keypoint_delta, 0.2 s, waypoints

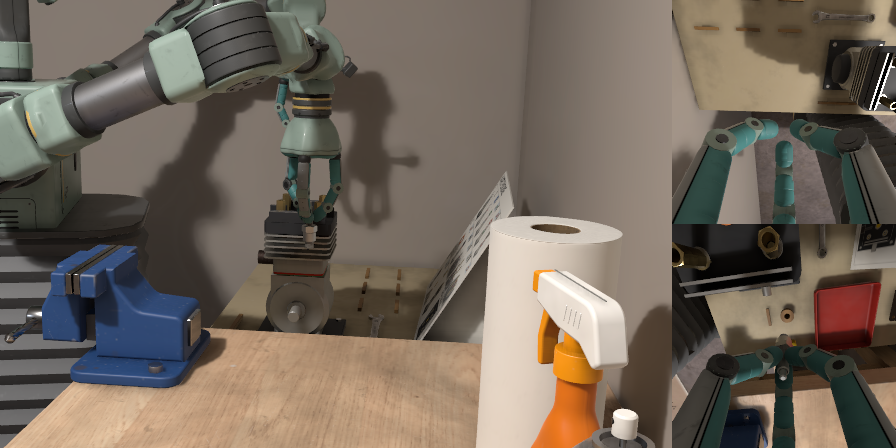R -34 243 1237, 0 100 0, 73 0 -68, 4, tips 0 -10 145, 8 5 146, -10 5 145. L -61 144 1580, 0 100 1, 44 1 -90, 14, tips 0 15 146, 13 -8 146, -13 -8 146. Base. Camera 494, 1 21 98, 100 -3 0

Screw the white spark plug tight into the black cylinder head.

R495440545488500490508500509t500517490i479488485m521488485 L500500500502500496498500504t500501500i501500500m500500500 B500500500
